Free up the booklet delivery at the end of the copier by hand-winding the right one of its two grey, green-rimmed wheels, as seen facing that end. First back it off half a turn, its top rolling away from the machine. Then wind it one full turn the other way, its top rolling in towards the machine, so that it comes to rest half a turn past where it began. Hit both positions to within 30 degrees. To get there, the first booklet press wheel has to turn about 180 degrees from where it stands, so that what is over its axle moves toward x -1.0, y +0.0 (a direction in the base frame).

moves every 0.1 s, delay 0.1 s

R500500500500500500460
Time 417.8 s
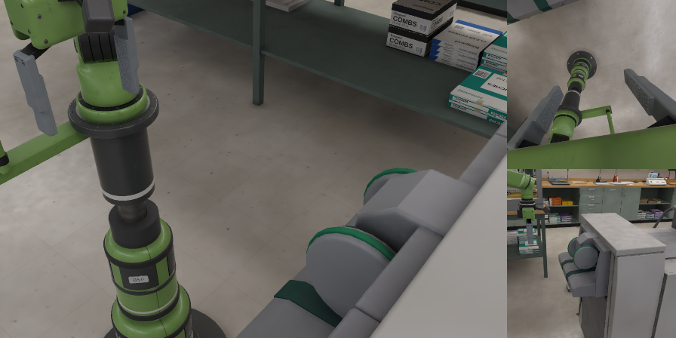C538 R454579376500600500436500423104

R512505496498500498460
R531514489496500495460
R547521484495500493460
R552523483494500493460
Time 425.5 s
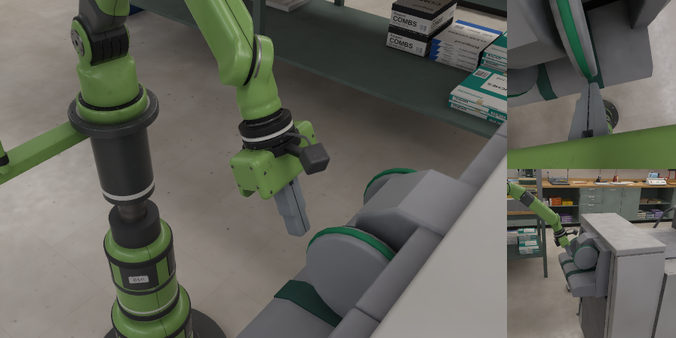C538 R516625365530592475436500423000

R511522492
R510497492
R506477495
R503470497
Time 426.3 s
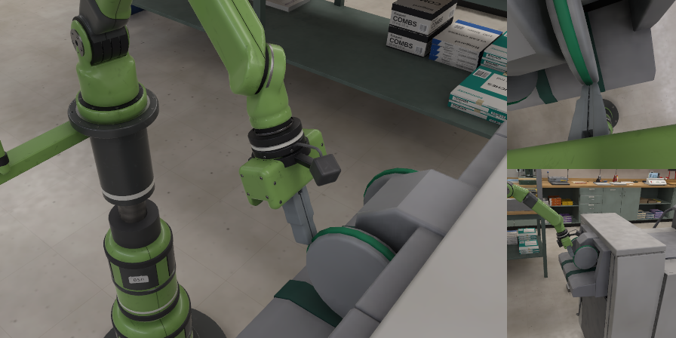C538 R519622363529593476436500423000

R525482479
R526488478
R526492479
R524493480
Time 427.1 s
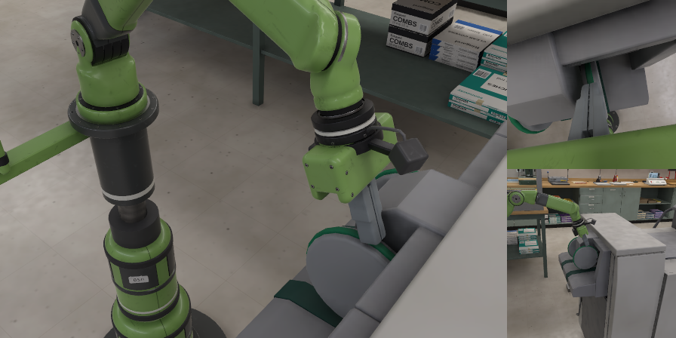C538 R536609349530592475436500423000

R465505528
R465514528
R469525526
R472533523
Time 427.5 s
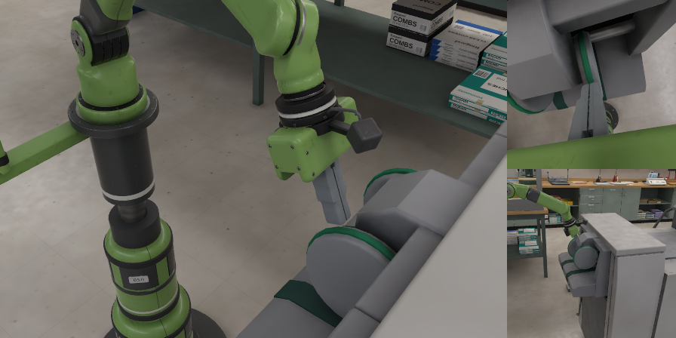C538 R525610358530592475436500423000

R477542519
R484546512
R496548503
R506543495
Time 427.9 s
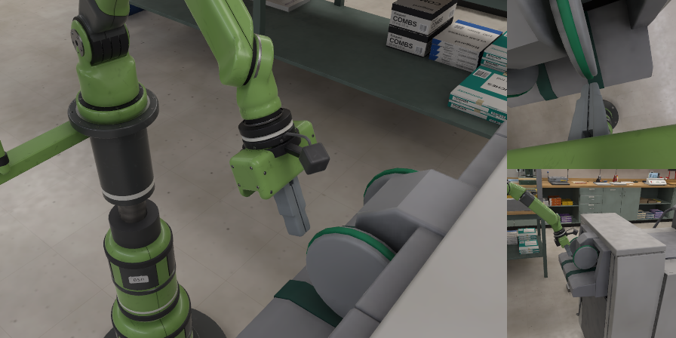C538 R516625365530592475436500423000

R511522492
R510497493
R506477495
R503469498
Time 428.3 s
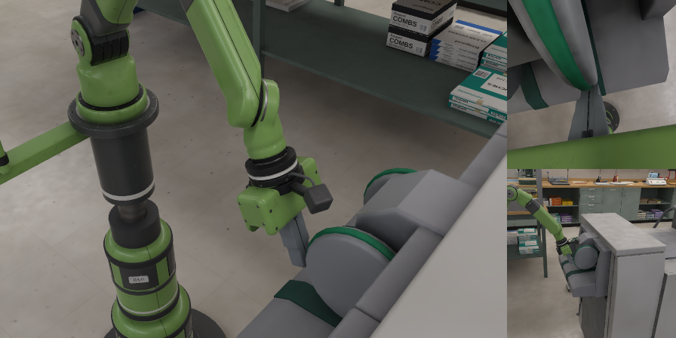C538 R519634363530592475436500423000

R507464494
R513464489
R518469485
R522475481
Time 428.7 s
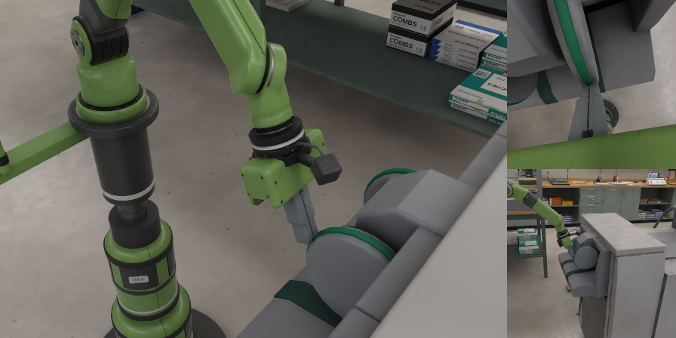C538 R520622362529593476436500423000

R525482479
R526487478
R527490478
R525493479
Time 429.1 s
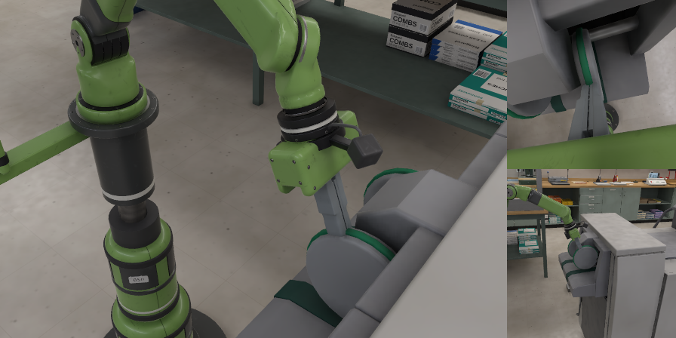C538 R529612355530592475436500423000

R517498486
R508501494
hold
hold
